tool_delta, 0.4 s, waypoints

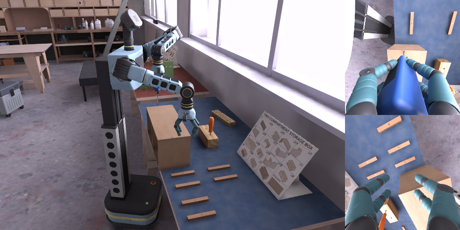R 67 620 1101, 0 100 0, -99 0 16, 50, tips 19 -34 131, 19 33 131, -19 33 131, -19 -33 131. L -102 530 1571, -5 100 -2, 97 5 24, 15, tips 21 14 128, 19 -17 130, -19 -17 130, -19 16 129. Base. Camera 1735, 0 43 90, 100 1 0

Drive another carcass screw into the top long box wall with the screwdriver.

R500499500499499501501t500500500i500500500m500500500r500499500 L500501510499501500485t497463473i500551447m500551446r500449447 B500500500
